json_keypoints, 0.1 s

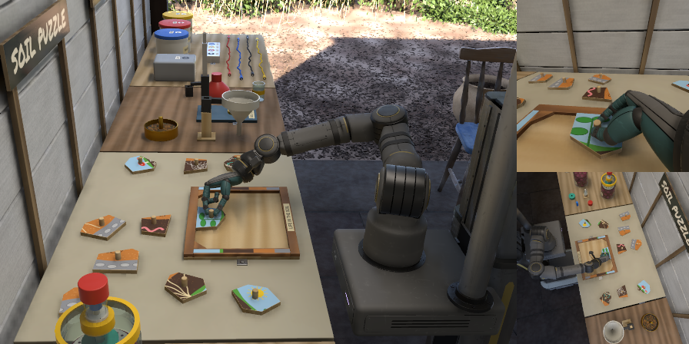R 469 -174 883, 20 68 -71, 97 -26 2, 2, tips 13 29 104, 13 49 105, 5 38 53. Base. Camera 432 1043 1630, -6 -89 -46, -100 5 3
{"arm": {"points": [445.5, -255.8, 968.0, 458.3, -171.3, 883.0, 479.8, -177.0, 883.5], "thumb": [12.8, 28.8, 104.1], "index": [13.2, 49.3, 105.3], "middle": [5.4, 37.8, 52.9]}, "base": [0.0, 0.0, 0.000]}

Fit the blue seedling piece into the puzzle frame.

{"arm": {"points": [446.6, -255.5, 966.5, 458.6, -170.9, 881.4, 481.6, -177.0, 881.9], "thumb": [12.7, 27.6, 104.2], "index": [13.1, 50.7, 105.5]}, "base": [-0.2, 0.0, 0.000]}
